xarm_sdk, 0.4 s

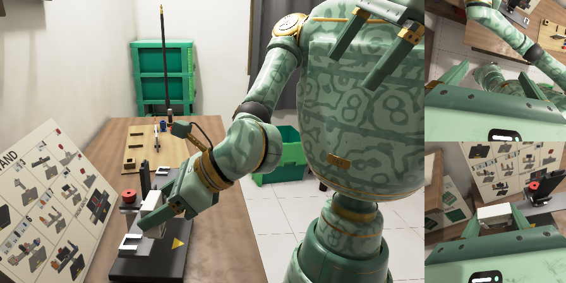R 622 -80 994, 57 -56 -61, -68 -73 4, 60. L 337 85 1230, 21 -38 -90, -55 -81 21, 110. Base. Camera 801 314 1302, -57 -72 -39, -78 62 0
right.set_servo_cartesian([621.8, -79.7, 994.4, 176.6, -52.7, -40.4])
right.set_gripper_position(463)
left.set_servo_cartesian([336.6, 84.7, 1230.1, 166.6, -22.4, -29.0])
left.set_gripper_position(850)
base.move(0.0, 0.0, 0.0)

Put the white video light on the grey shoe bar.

right.set_servo_cartesian([631.1, -81.8, 979.1, 177.3, -52.9, -39.8])
right.set_gripper_position(387)
left.set_servo_cartesian([336.3, 84.4, 1230.2, 166.5, -22.4, -29.0])
base.move(0.1, 0.1, 0.0)
